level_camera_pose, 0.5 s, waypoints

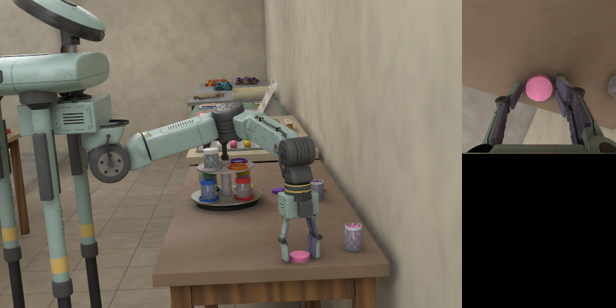R 139 519 1332, 0 100 0, 95 0 32, 62. Base. Camera 539, -1 20 98, 100 5 0
R535630583500600500595500532062 B500500500

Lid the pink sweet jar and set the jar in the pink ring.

R535630583500600500595500532022
